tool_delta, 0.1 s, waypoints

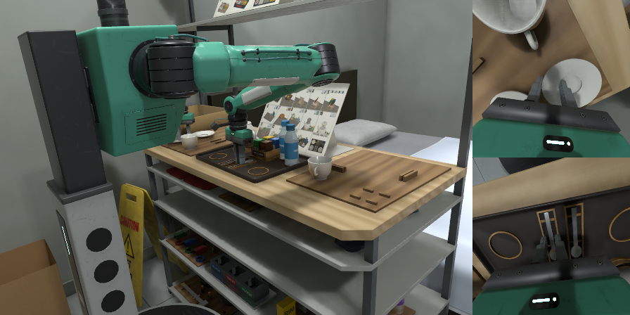R -18 401 1214, -2 100 -1, -58 0 82, 16. L -284 400 1618, 0 100 0, -99 0 16, 35. Base. Camera 427, -3 30 95, 100 8 0

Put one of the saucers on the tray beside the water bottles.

R499493486500500500500 L503497477500500500490 B500500500
